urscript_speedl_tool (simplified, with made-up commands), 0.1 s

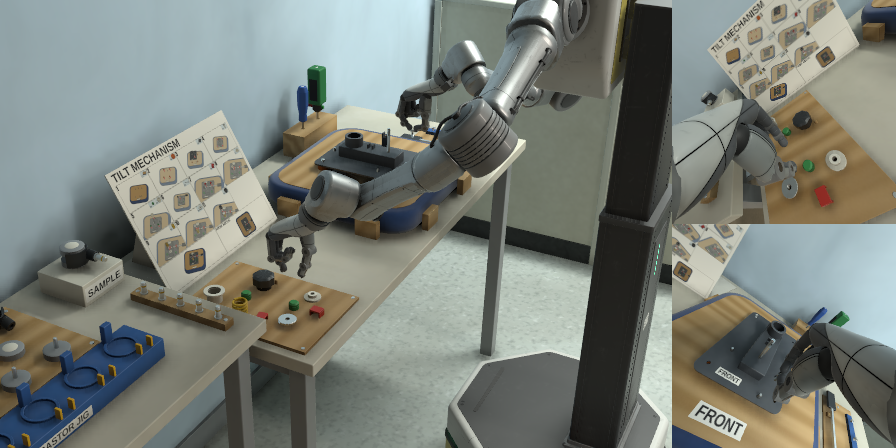R 193 947 2254, -7 100 0, -87 -6 49, 0, tips 18 42 122, 19 61 124, 7 48 69, -11 45 62. L -95 1016 1686, 0 100 0, 88 0 -48, 15, tips 15 -29 134, 16 -72 135, 7 -47 80, -11 -43 71. Base. Camera 1116, 0 48 88, 100 0 0

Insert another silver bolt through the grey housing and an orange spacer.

right: speedl(in_tool([0.227, 0.013, -0.003, -0.08, 0.05, 0.01]), a=5)
right: rq_move(255)
right: set_thumb([0.000, 0.000, 0.000])
right: set_index([0.000, 0.000, 0.000])
right: set_middle([0.000, 0.000, 0.000])
right: set_ring([0.000, 0.000, 0.000])
left: speedl(in_tool([0.000, 0.000, 0.000, 0.00, 0.00, 0.00]), a=5)
left: rq_move(218)
left: set_thumb([0.000, 0.000, 0.000])
left: set_index([0.000, 0.000, 0.000])
left: set_middle([0.000, 0.000, 0.000])
left: set_ring([0.000, 0.000, 0.000])
set_base([0.000, 0.000, 0.00])
